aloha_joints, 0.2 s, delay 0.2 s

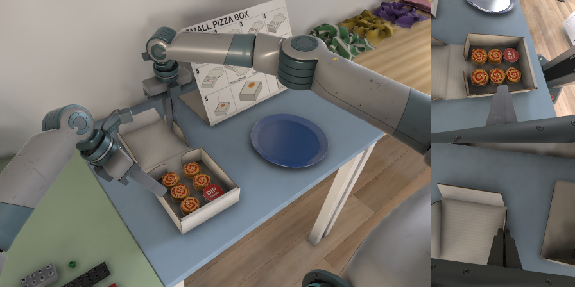R joints 91 -4 -96 41 96 -87 43, 759 40 770, 0 0 -100, 4 -100 0, 2. L joints 75 52 -71 106 113 -85 -30, 520 192 808, -25 -49 -83, -95 -4 31, 0. Torso joints 523. Base. Camera 71 332 1421, 59 -39 -71, -54 -84 1
[1.306, 0.912, -1.231, 1.852, 1.975, -1.480, -0.528, 0.00, 1.597, -0.070, -1.681, 0.720, 1.673, -1.510, 0.744, 0.02, 0.523, 0.000, 0.000, 0.000]

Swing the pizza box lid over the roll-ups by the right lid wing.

[1.301, 0.910, -1.239, 1.853, 1.962, -1.480, -0.523, 0.00, 1.643, 0.014, -1.687, 0.954, 1.621, -1.458, 0.898, 0.03, 0.522, 0.000, 0.000, 0.000]
